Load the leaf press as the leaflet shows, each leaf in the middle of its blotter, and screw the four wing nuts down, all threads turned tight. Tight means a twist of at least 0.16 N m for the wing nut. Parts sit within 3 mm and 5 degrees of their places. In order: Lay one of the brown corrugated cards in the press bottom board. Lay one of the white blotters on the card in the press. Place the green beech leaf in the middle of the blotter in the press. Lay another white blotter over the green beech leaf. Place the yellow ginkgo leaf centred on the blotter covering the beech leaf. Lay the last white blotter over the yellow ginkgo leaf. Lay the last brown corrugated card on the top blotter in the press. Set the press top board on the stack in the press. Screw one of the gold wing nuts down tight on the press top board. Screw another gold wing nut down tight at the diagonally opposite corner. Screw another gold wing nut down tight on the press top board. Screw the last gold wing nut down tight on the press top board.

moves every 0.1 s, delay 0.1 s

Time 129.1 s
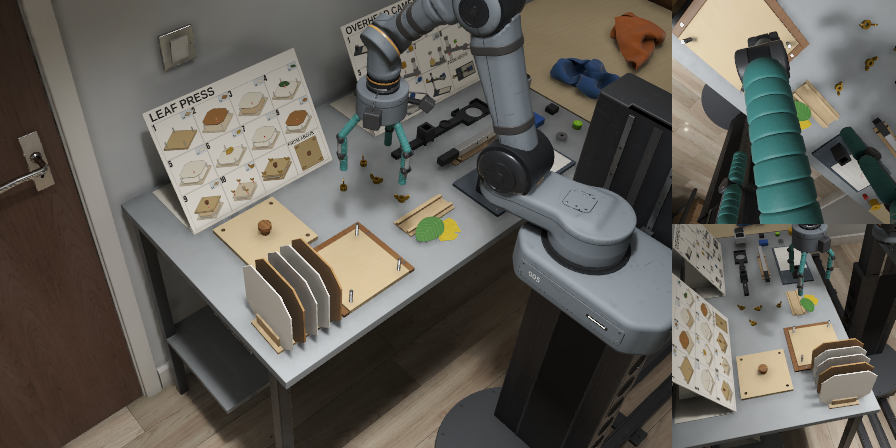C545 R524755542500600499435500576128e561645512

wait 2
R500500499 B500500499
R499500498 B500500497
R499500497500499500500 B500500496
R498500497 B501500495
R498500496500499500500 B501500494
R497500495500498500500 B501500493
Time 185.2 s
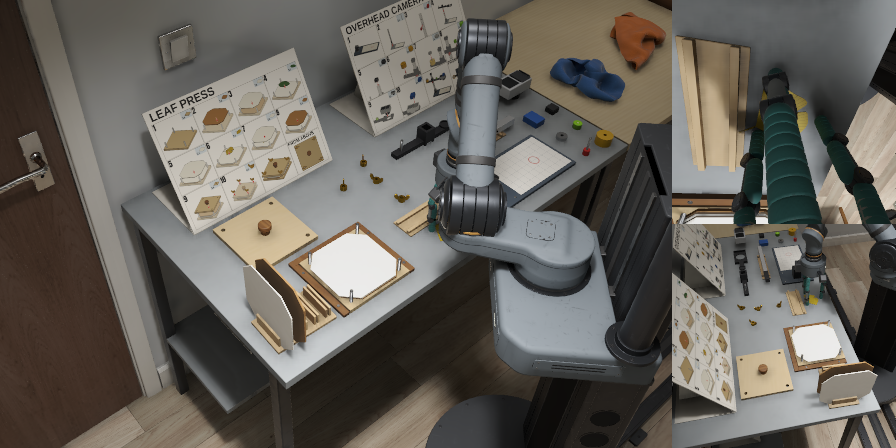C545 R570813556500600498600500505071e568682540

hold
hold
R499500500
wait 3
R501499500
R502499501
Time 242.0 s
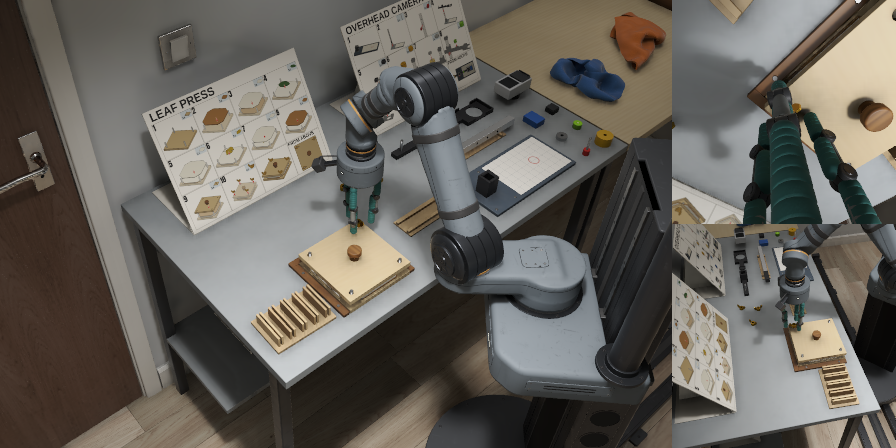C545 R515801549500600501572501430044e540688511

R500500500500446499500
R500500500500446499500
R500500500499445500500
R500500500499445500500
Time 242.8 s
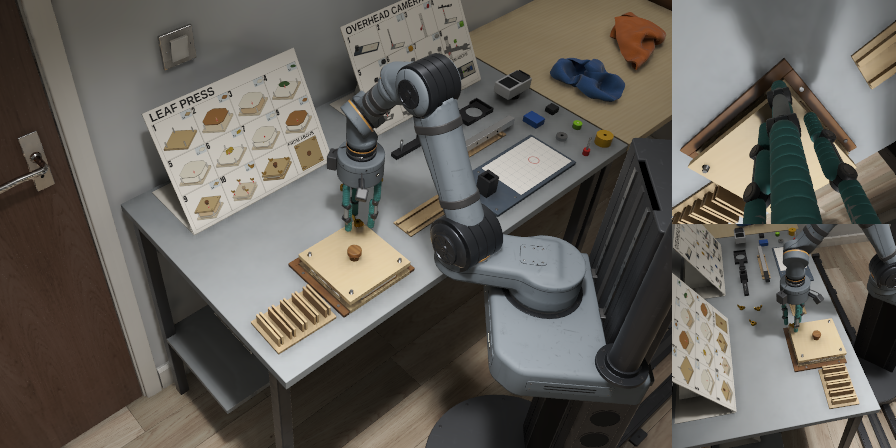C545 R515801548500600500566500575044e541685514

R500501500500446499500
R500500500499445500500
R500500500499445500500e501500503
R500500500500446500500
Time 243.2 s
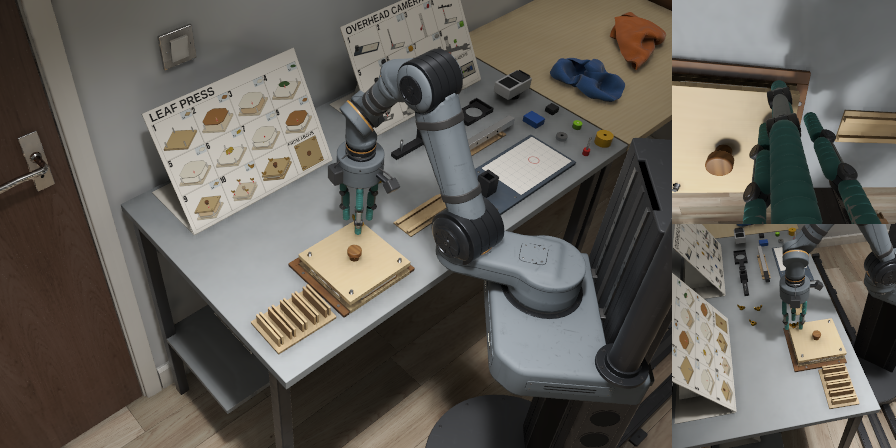C545 R515801549500600500490500600044e542685516

R500500500500446500500
R500500500500446499500
R500500501500445499500
R500500500500448500465
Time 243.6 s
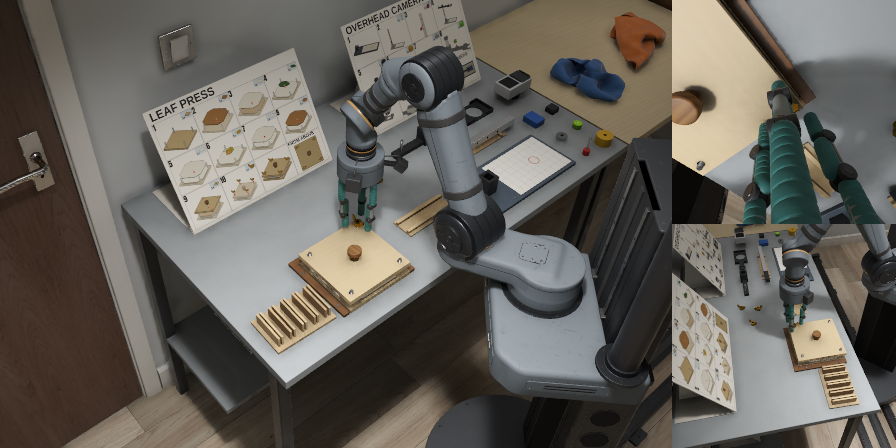C545 R515801549500600500421500562044e543684518

R500500500500462500500
R500500500500479500500
R500500500500491500500
hold
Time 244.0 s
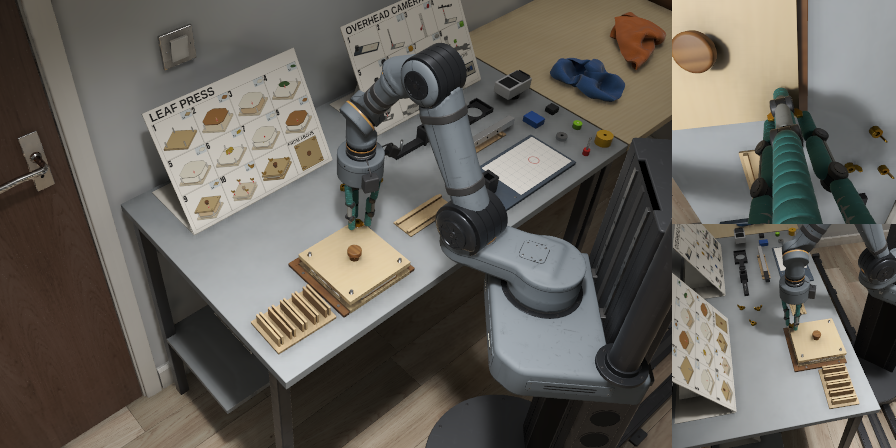C545 R515801549500600500402500518025e544684519

hold
hold
R500500501500523500500
R500500501500545500500
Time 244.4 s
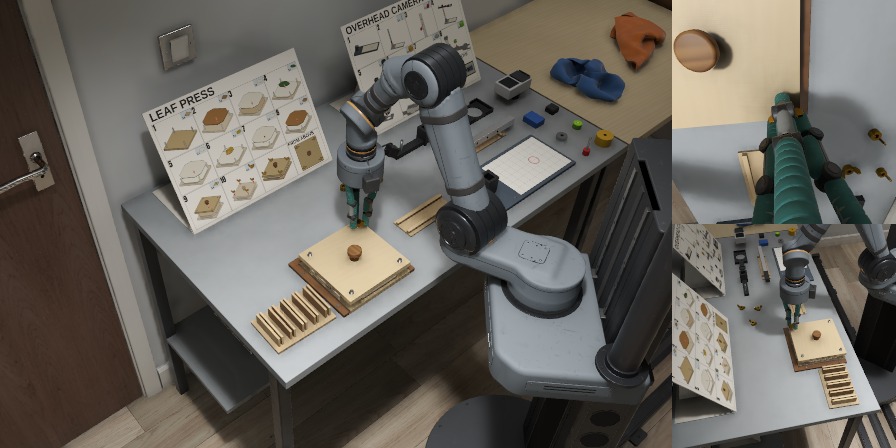C545 R515801548500600500404500529018e544684519

R500500501500554500500
R500500501500554500500
R501500501501554500500
R501500500501554500500
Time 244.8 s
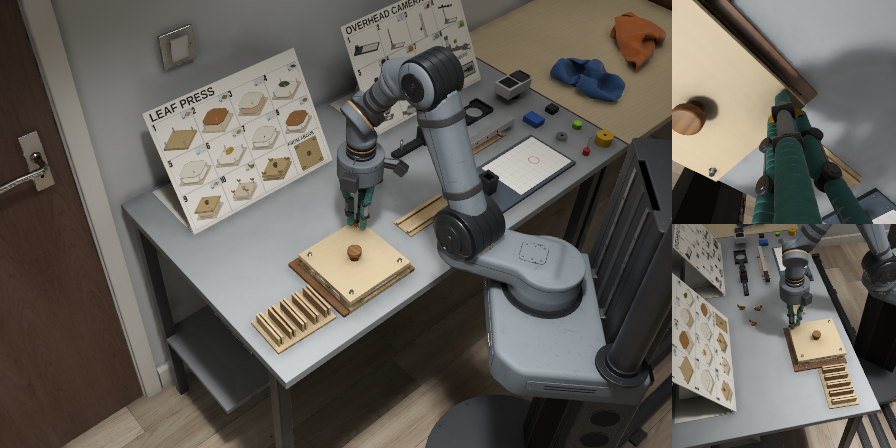C545 R515801548500600500446500584017e543684518

R501500500500554500500
R501500500500554500500
R501500500500554500500
R501500500500554500500
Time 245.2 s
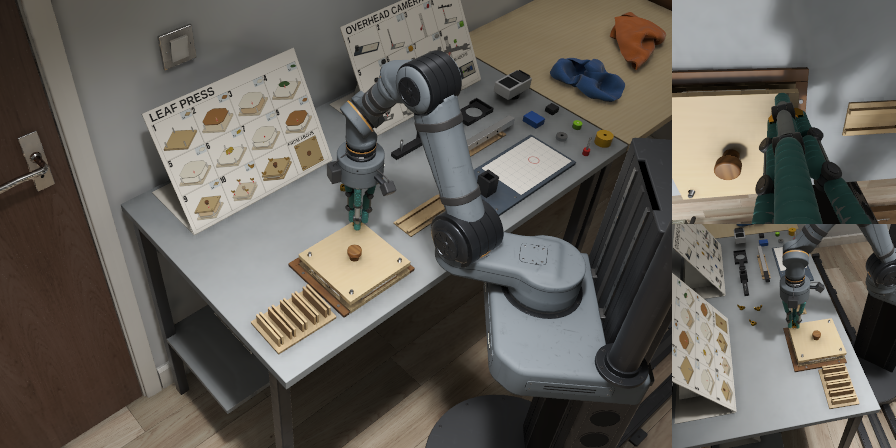C545 R515801548500600500522500597017e542685515

R501500500500554500500
R501500500500554500500
R501500500500554500500
R501500500501555501500
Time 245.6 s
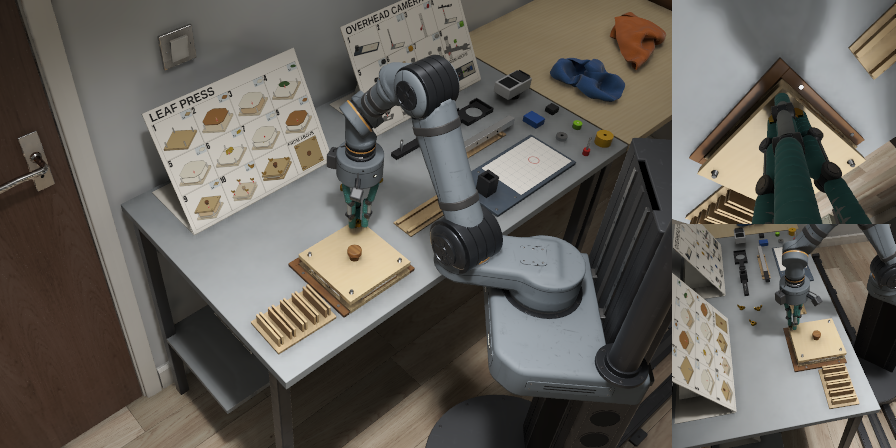C545 R515801548500600500590500543017e541686514

R501500501501554501500
R501500501500554500500
R501500501500554500500
R501500501500554501500
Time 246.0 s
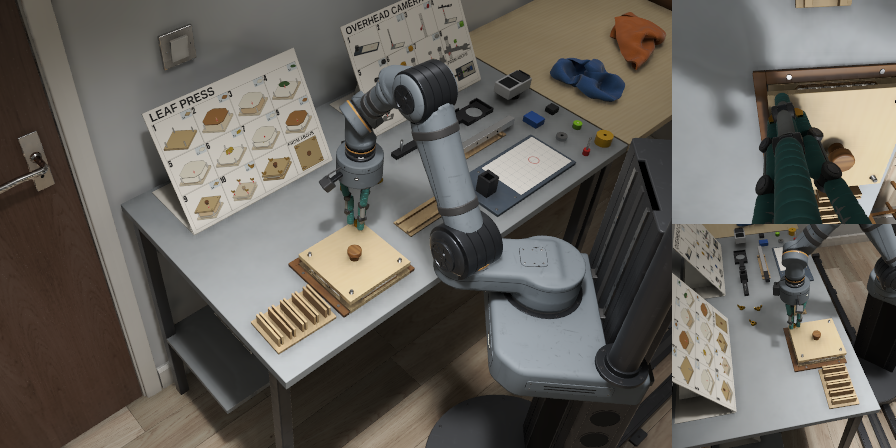C545 R515801548500600500594500465017e540687512

R501500501500554501500
R501500501501555500500
R501500501501554500500
R501500501501554500500
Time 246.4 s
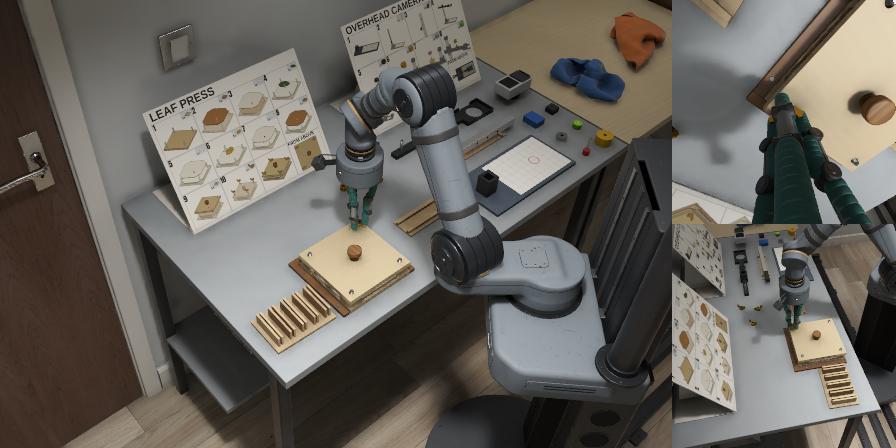C545 R515801548500600500539500408017e540689511

R501500501501554500500
R501500501501554501500
R501500501501554501500
R501500501501552500527
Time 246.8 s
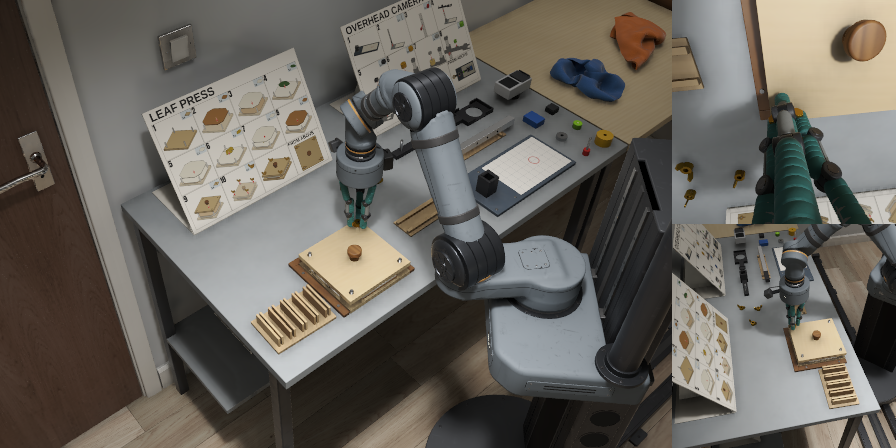C545 R515801548500600500461500408017e540690509

R501500501500538500500
R501500501500521500500
R501500501501509500500
hold
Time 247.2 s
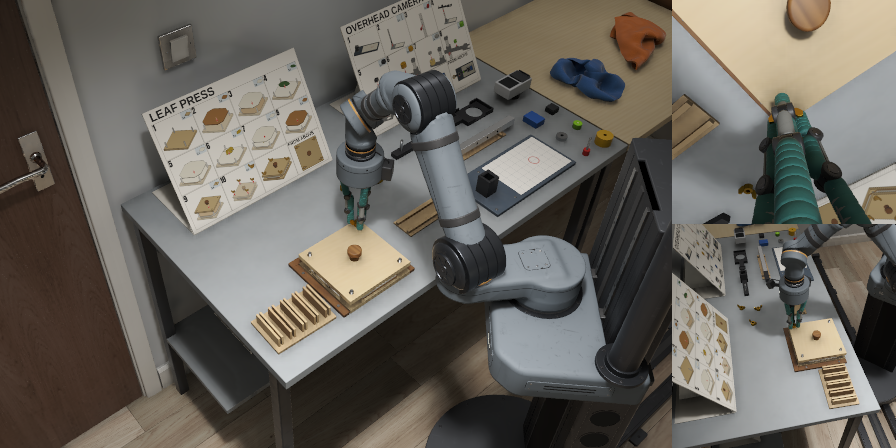C545 R515801548500600499430500429017e540690509

hold
hold
hold
hold
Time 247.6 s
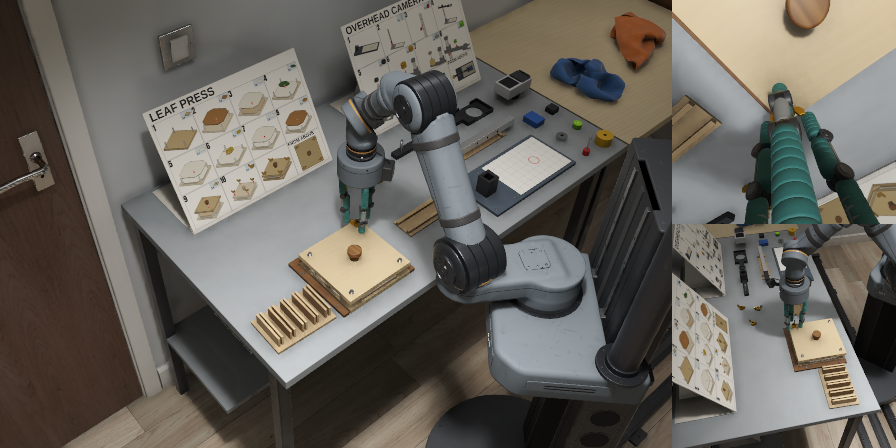C545 R515801549500600500429500429045e540690509

hold
R500500500500477500500
R500500499500455500500
R500500500500446499500
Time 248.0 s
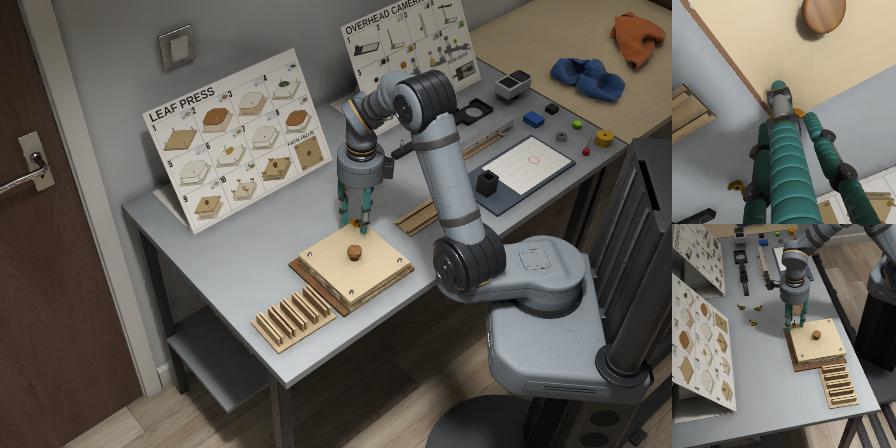C545 R515801549500600500447500415044e540690509

R500500500500445499500
R500500500499445500500
R500500500499445500500
R500500500500445500500
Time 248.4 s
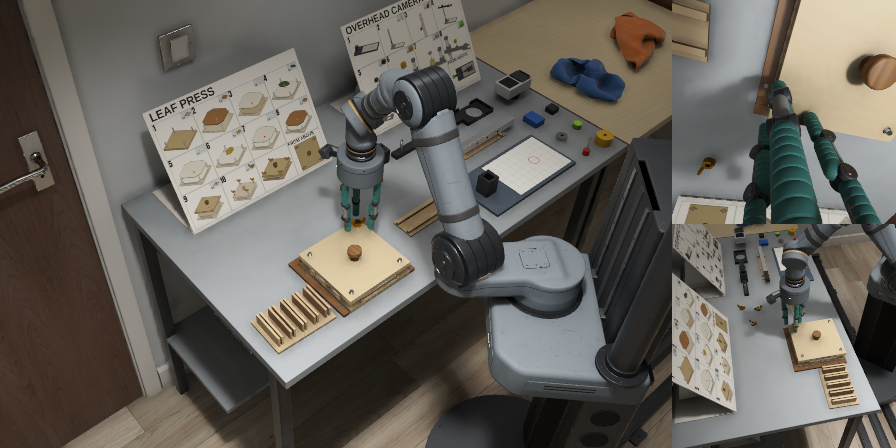C545 R515801549500600500535500406044e540689511

R500500499500446500500
R500499500500446500500
R500500500500445499500
R500500500500445499500
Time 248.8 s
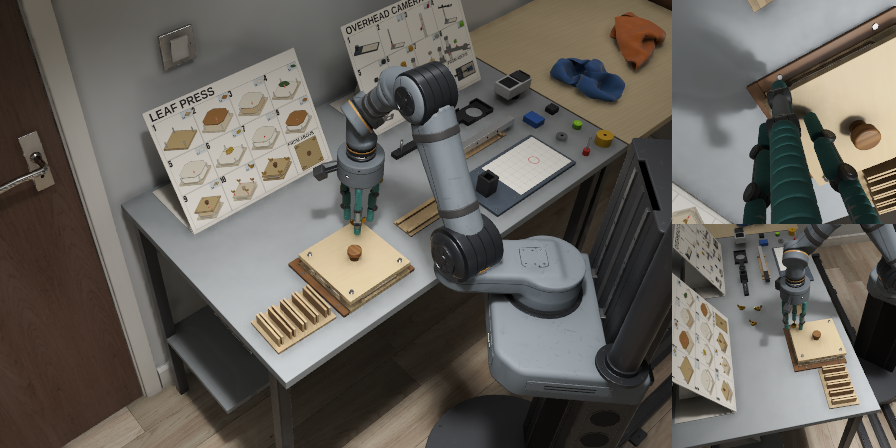C545 R515801548500600500588500452044e540688511

R500500500499445500500
R500500500499446500500
R500501500500446500500
R500500500500445500500
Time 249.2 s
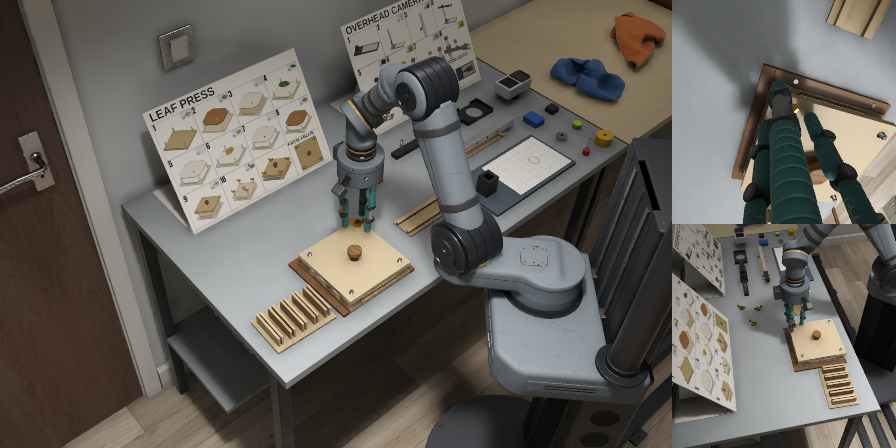C545 R515801548500600500595500530044e541686513

R500500500500445500500
R500500500500445499500
R500500500500446499500
R500500500499445499500
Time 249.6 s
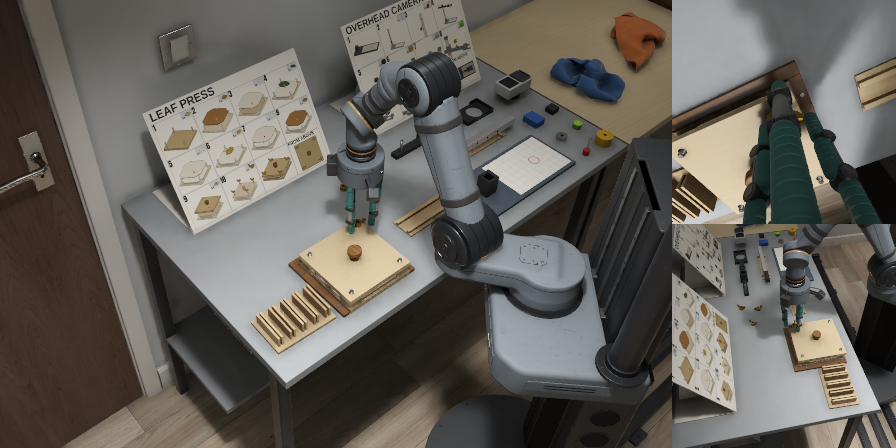C545 R515801548500600501543499590044e541685515

R500500500499445500500e501500503
R500500500500446500500
R500500499500446500500
R500500500500445499500
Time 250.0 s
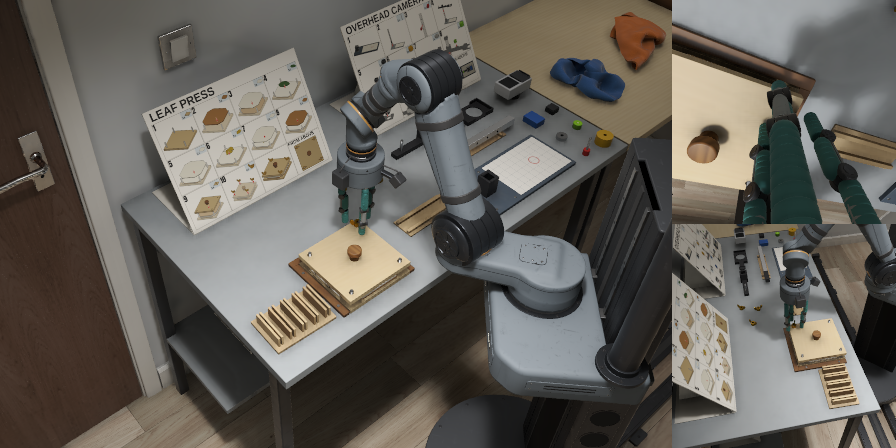C545 R515801548500600500455500589044e542685516

R500500501500445500500
R500500500500445500500
R500500499500448500465
R499500500500463500500
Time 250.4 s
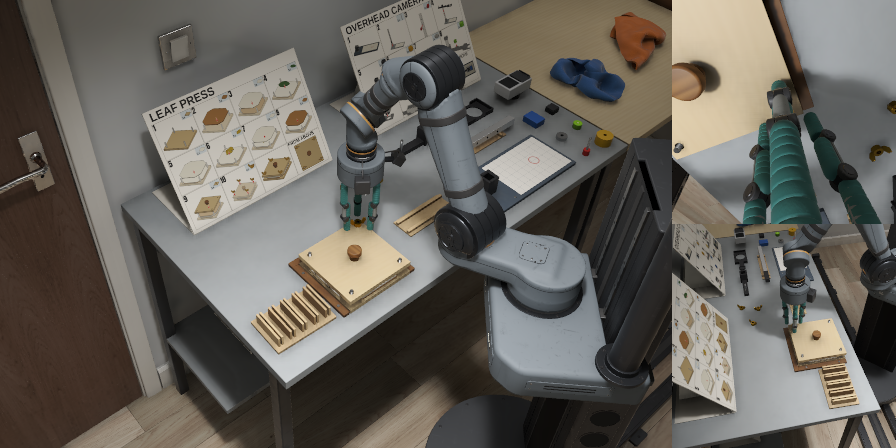C545 R515801548500600500404500529043e544684519

R500500500500479500500
R500500500500491500500
hold
hold
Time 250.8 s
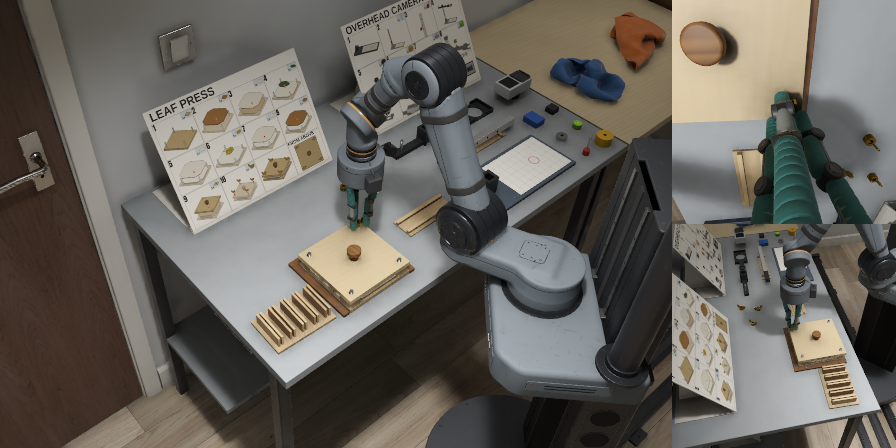C545 R515801548499600501400499510019e544684519

hold
R500500500499523500500
R500500499499545500500
R500500499500554500500
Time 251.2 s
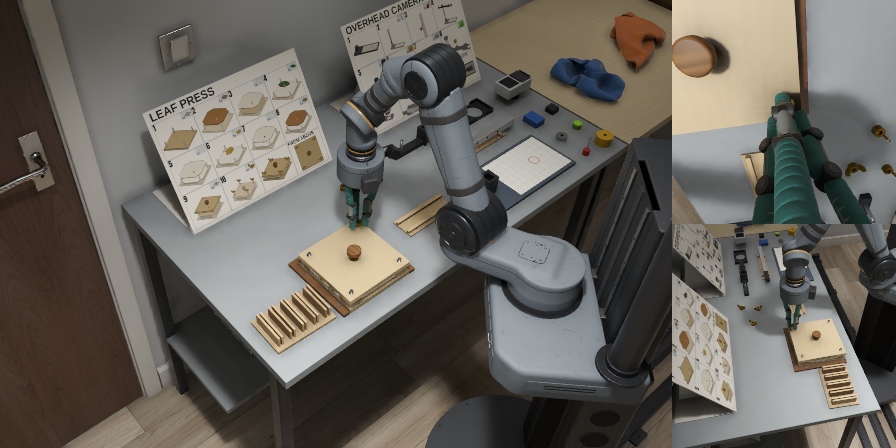C545 R515801548500600500405500532018e544684519

R500500500500555500500
R500500500500555500500
R500500500500555500500
R500500500500555500500
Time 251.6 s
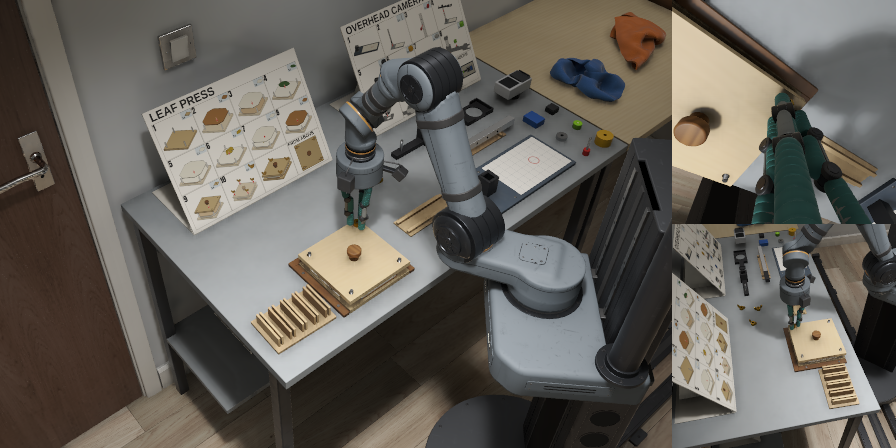C545 R515801548500600500458500591017e542685517

R500500500500554501500
R500500501500554501500
R500500501500555500500
R500500501500555501500
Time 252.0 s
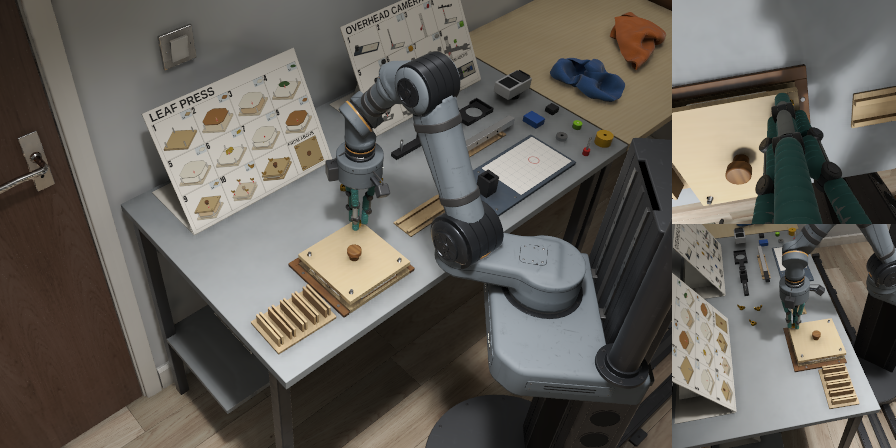C545 R515801548501600500546500589017e541686515

R501500501501555501500
R501500501501554500500
R501500501500555500500
R501500500501555500500
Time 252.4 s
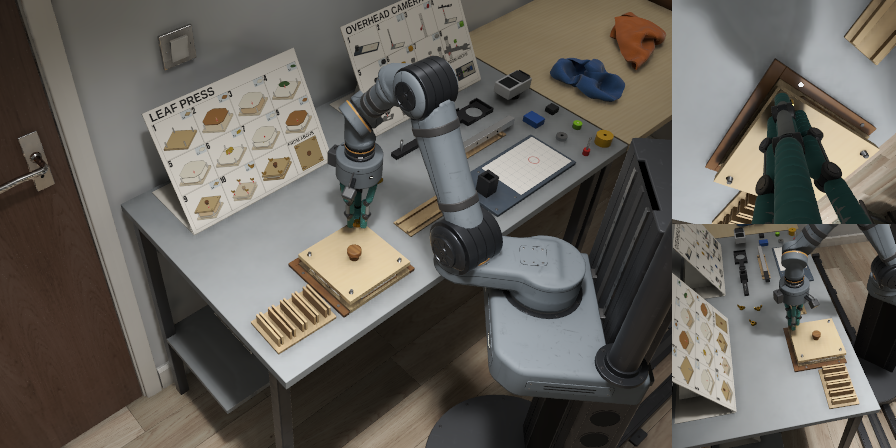C545 R514801548500600499596500528017e540687514

R502500500501555500500
R502500500501554500500
R502500500501554500500
R502500500501555500500
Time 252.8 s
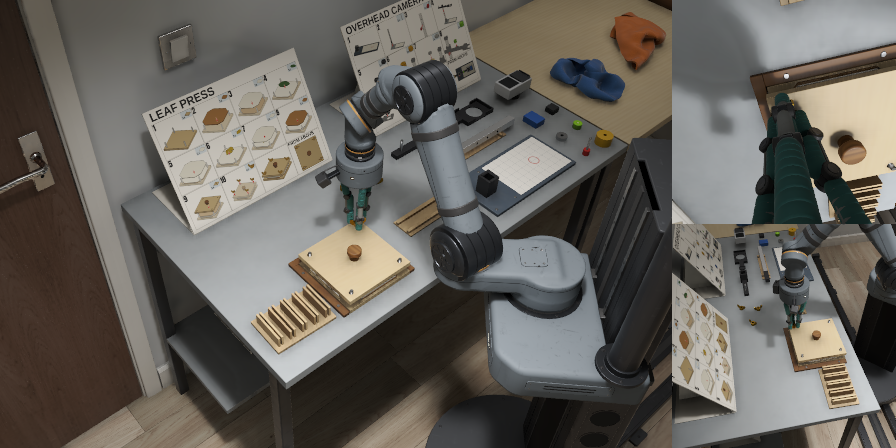C545 R515801548500600500591500458017e540688512

R502500500501555500500
R502500500501555500500
R502500500500555500500
R501500500500555500500
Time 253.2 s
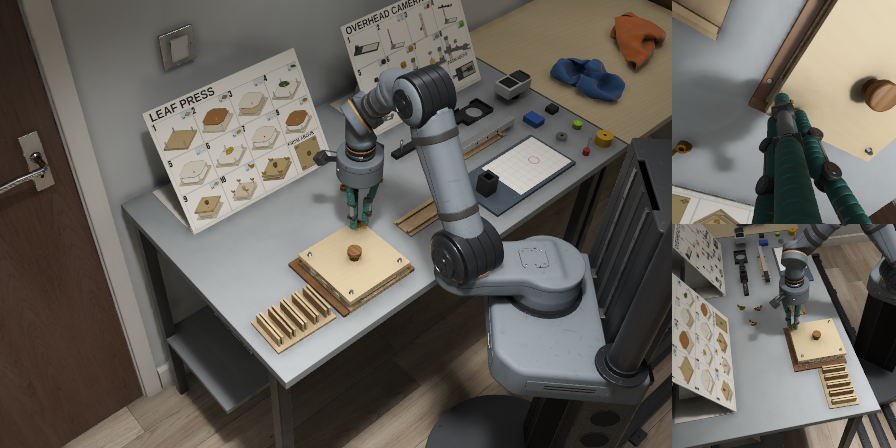C545 R515801548500600500532500405017e540689511

R501500499501554500500
R501500499501555500500
R501500499500552500527
R500500500500538500500
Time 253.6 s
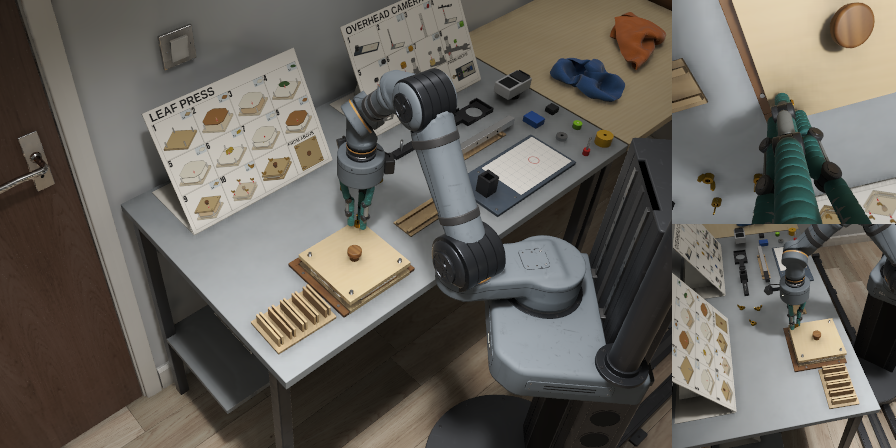C545 R515802548500600500453500412018e540690510

R500500500501521500500
R499500499500509500500
hold
hold
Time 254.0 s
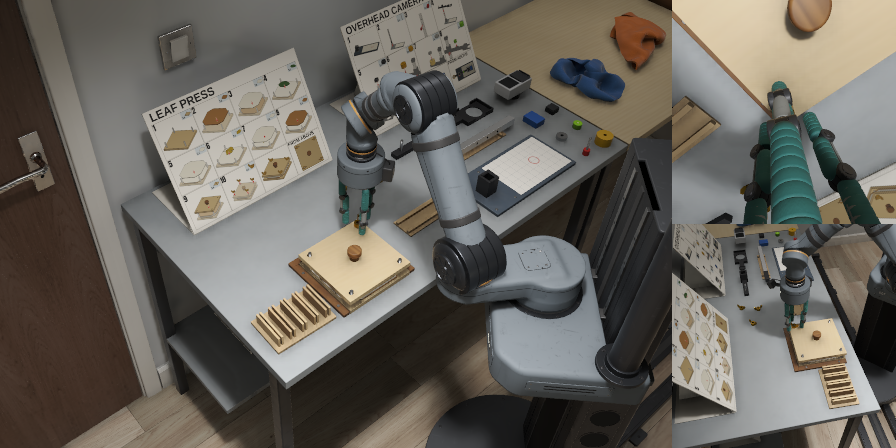C545 R515801548500600500430500429045e540690509

hold
R500500500500477500500
R500500500500455500500
R500501500500446499500
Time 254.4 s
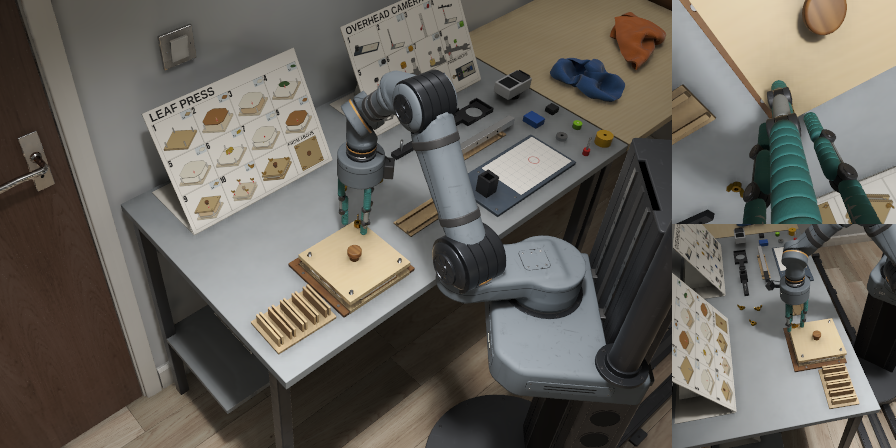C545 R515801548500600500456500410044e540690509

R500500500500445500500
R500500500500445500500
R500500501500445500500
R500500500500445500500
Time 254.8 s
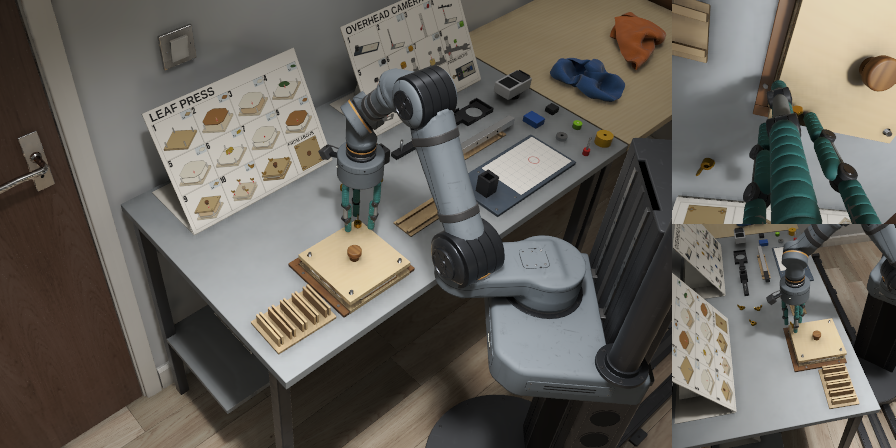C545 R515802548500600500526500403044e540689510

R500500500500445500500
R500500500500445500500
R500500500500446500500
R499500501500446500500
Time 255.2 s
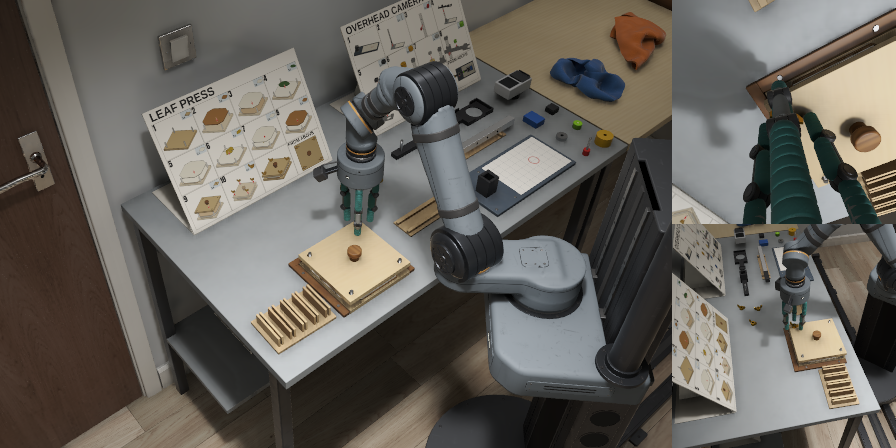C545 R515802548500600500592500462044e540687512

R500500500500446499500
R500500500500445499500
R500500500499445500500
R500500500499445500500
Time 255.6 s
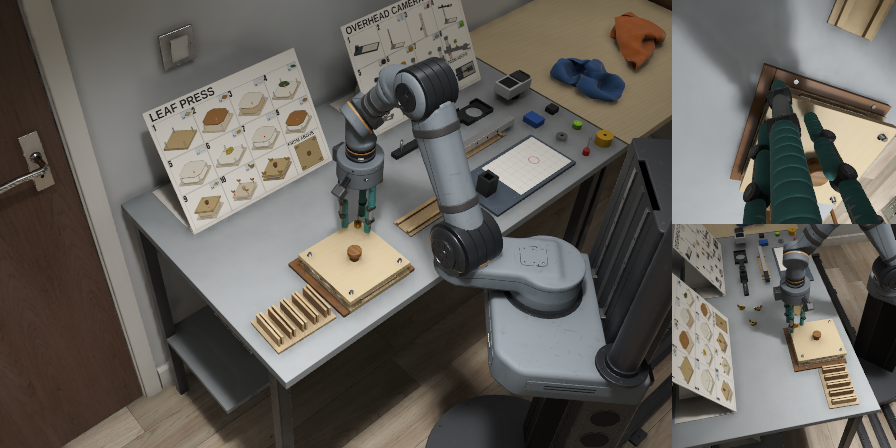C545 R515802548500600501595500532044e540687513

R500500500500445500500
R500500500500446500500
R500500500500446499500
R500501500500445499500e500500502
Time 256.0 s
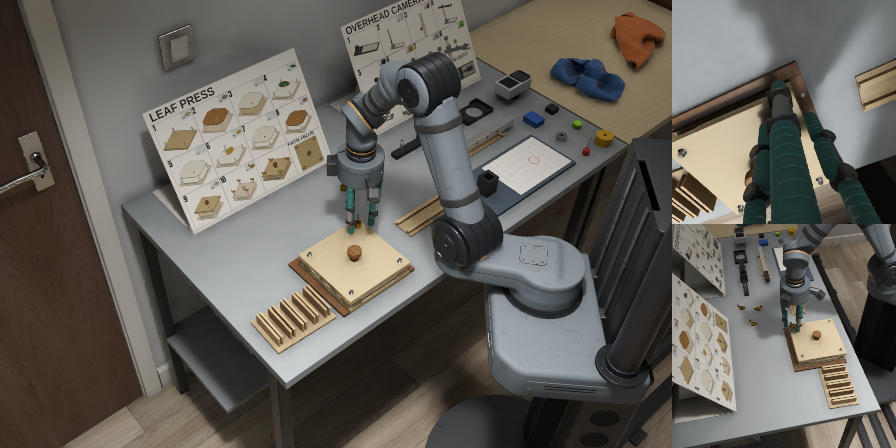C545 R515801548500600500543500591044e541685515

R499500500500445500500
R499500500499445500500
R500500501500445499500
R500500500500446499500
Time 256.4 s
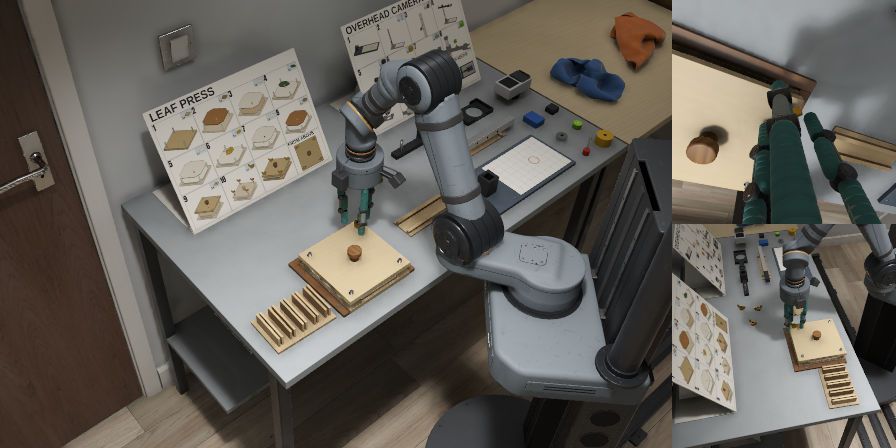C545 R515802548500600500463500593044e542685516

R500500499500446500500
R500500500499445500500
R500500501499448500464
R500500501500463500500
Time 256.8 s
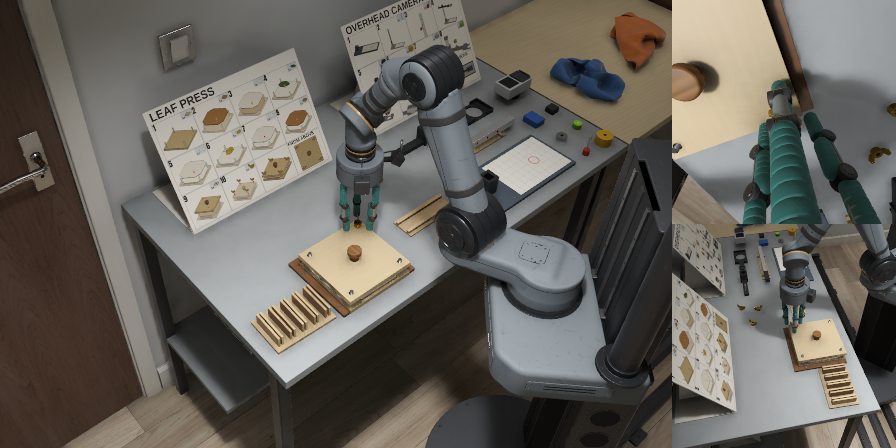C545 R515802548500600500407500537044e543684519

R500500500500479500500
R500500500500491500500
hold
hold
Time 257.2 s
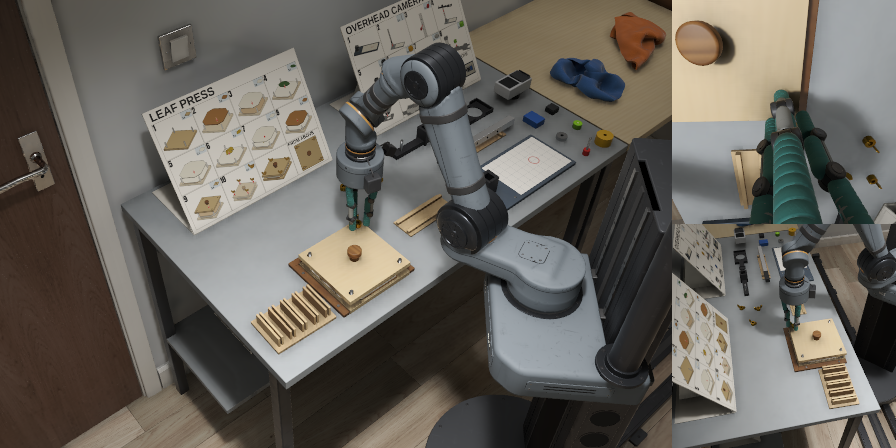C545 R515802548500600500400500509019e544684520

hold
hold
hold
R499500500501522500500
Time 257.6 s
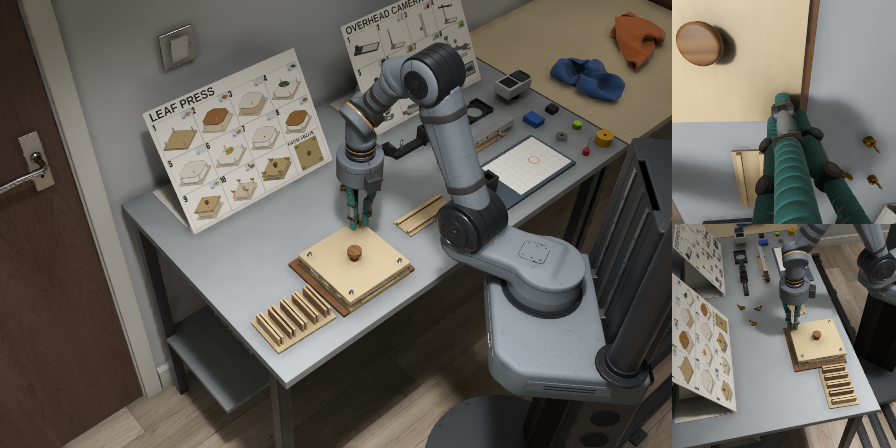C545 R515802548500600500400500509018e544684520

R499500500501545500500
R499500500500554501500
R500500501500555501500
R500500501500555500500
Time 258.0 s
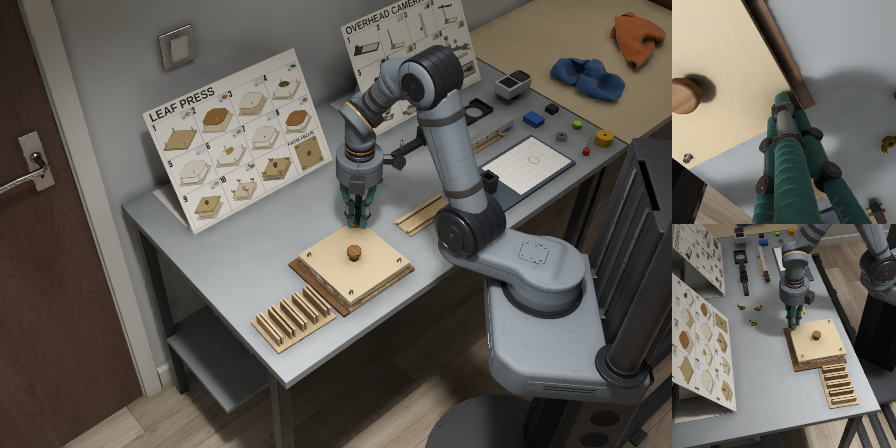C545 R515802548500600500432500573017e542685518

R500500500501555501500
R500500500501555501500
R500500500500555501500
R500500500500555501500
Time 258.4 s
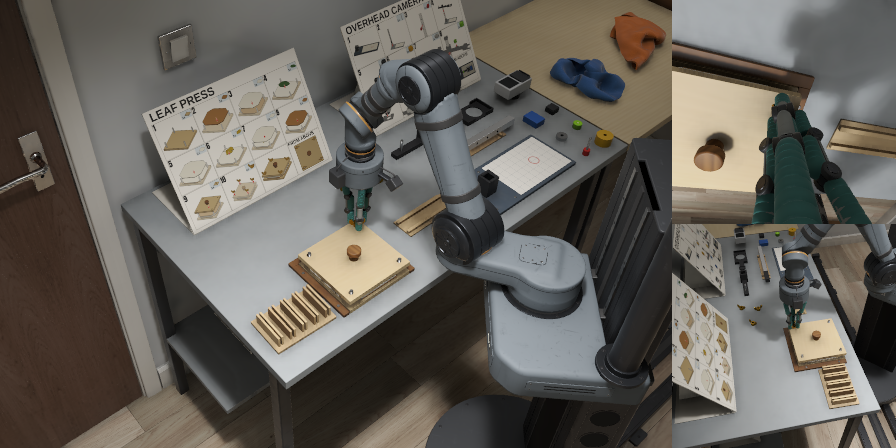C545 R515802548500600500496500600017e542685517

R500500501501554500500
R500500501501554500500
R501500501501555501500
R501500500501555501500
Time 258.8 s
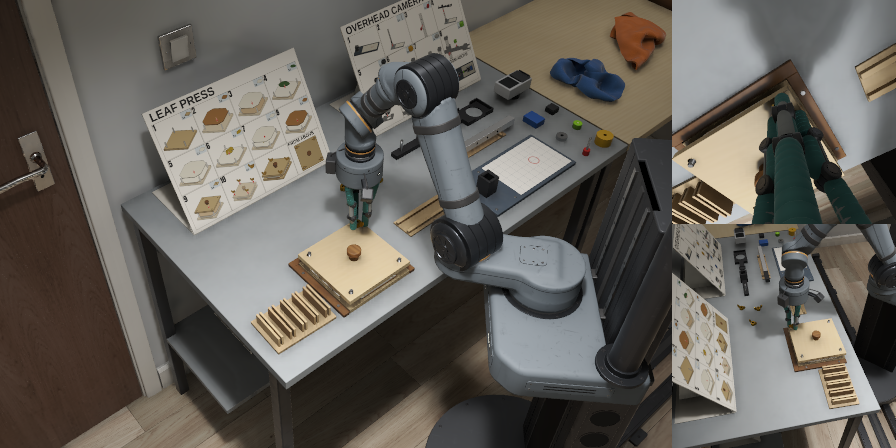C545 R515802548500600499577500564017e541686515

R500500500501554500500
R500500500501555500500
R501500500501555500500
R501500500501555500500
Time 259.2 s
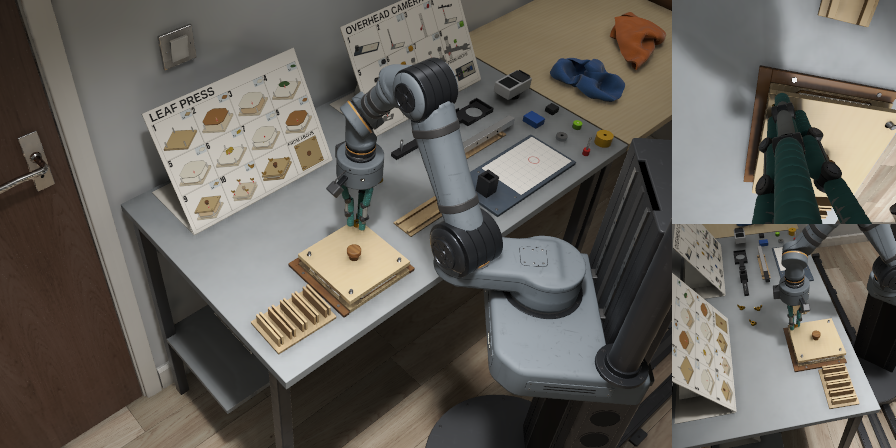C545 R515802548500600500599500488017e540687513

R501500500501554500500
R501499500501555500500
R502499500501555500500
R502499500500555500500
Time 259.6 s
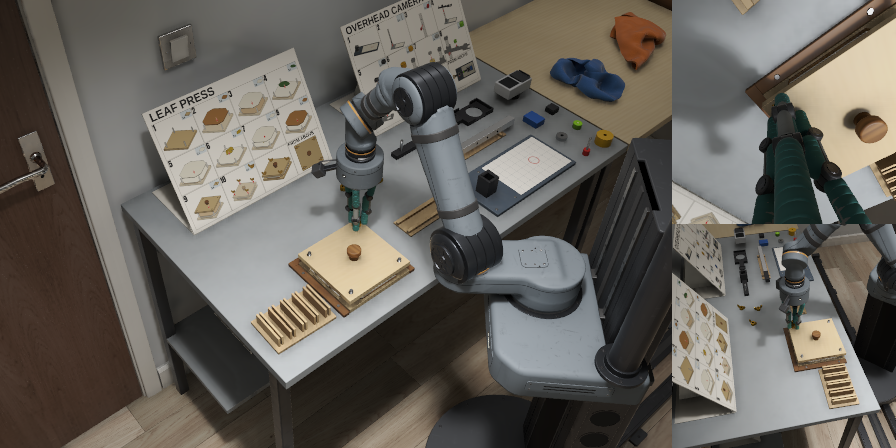C545 R514802548500600500567500426017e540688512

R502499500500555500500
R502499500500555500500
R502499500500554500500
R502499500500555500500
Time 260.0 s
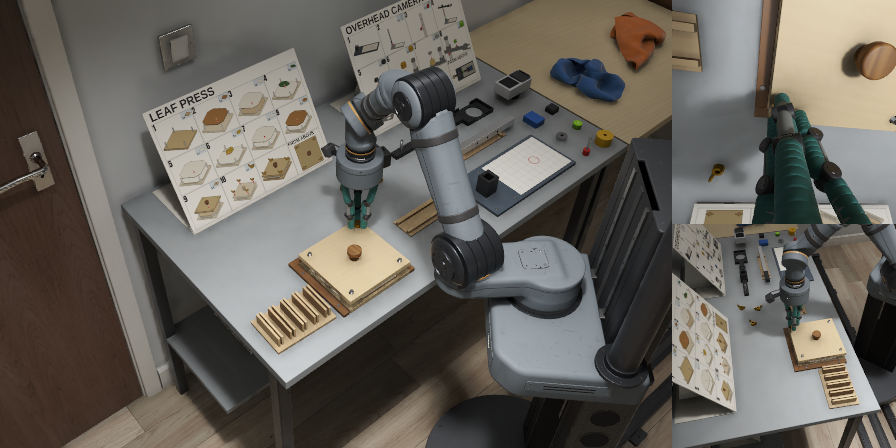C545 R514802548500600500483500401017e540690510

R502499500500552500527
R502499500500538500500
R501500501500522500500
R500500501500509500500
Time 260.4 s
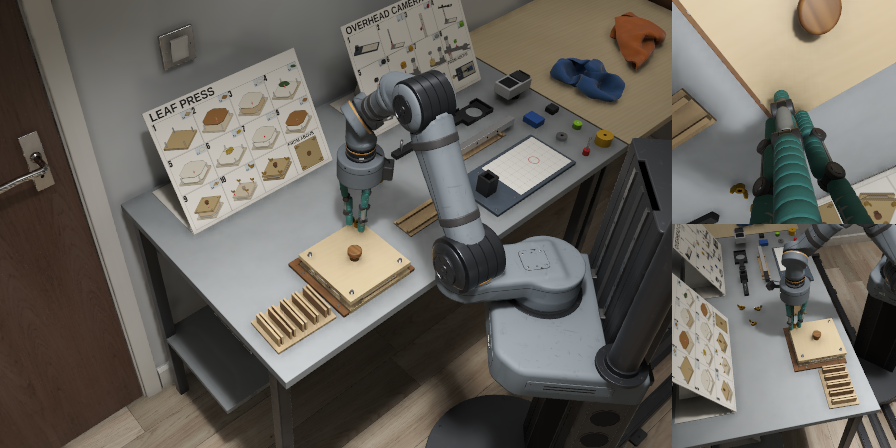C545 R515802548500600500434500425028e540690509

hold
hold
hold
R500500500500478500500
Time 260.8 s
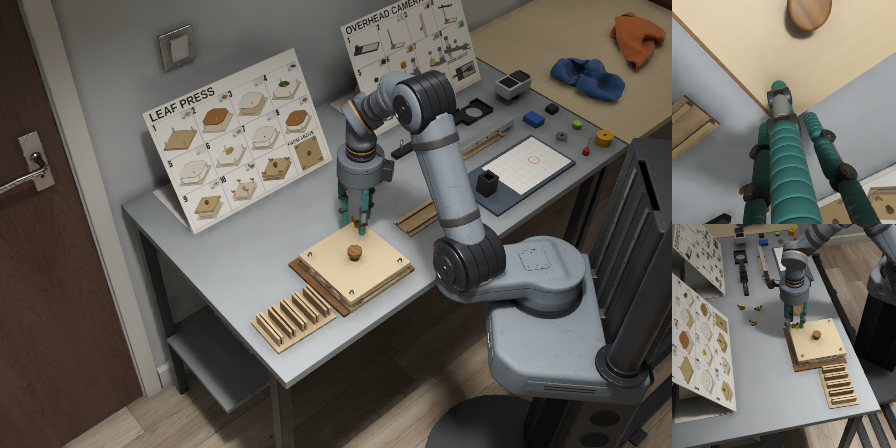C545 R515802548500600500431500428044e540691509

R500500500500455499500
R500500500500445499500
R500500500500445500500
R500500500500446500500
